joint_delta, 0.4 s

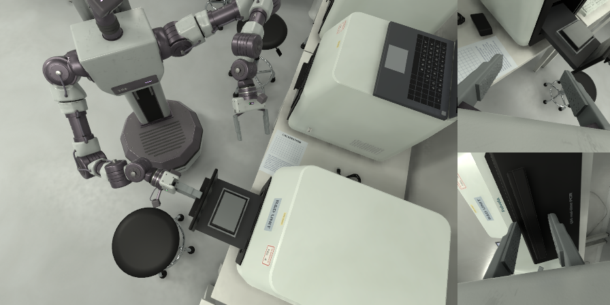R joints 45 12 -32 105 -36 -37 -36, 647 82 893, 70 70 -13, -9 -10 -99, 45. L joints -7 109 18 135 -44 -17 -41, 514 340 925, 81 -14 -58, -10 -99 9, 98. Torso joints 502. Camera 820 73 1751, -31 18 -93, 39 92 4

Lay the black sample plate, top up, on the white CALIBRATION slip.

R497508504517489494515511 L239671614293725667339500
